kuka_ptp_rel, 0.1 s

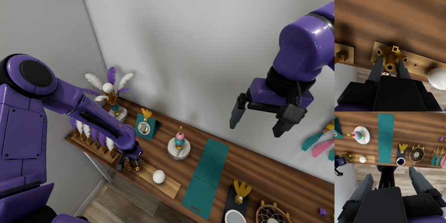R joints 150 39 60 110 100 108 -157, 401 -138 448, 0 0 -100, 0 -100 0, 94. L joints 123 27 13 118 -72 -30 60, 399 255 52, 0 0 -100, -17 -99 0, 38. Torso joints 825. Base. Camera 127 19 741, 66 17 -73, 24 -97 0

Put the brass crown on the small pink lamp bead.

R: PTP_REL {A1 0.05, A2 0.05, A3 0.02, A4 0.06, A5 0.00, A6 0.02, A7 0.02}
L: PTP_REL {A1 0.05, A2 -0.05, A3 -0.05, A4 0.07, A5 -0.10, A6 0.07, A7 0.13}
L: GRIP(15.9)
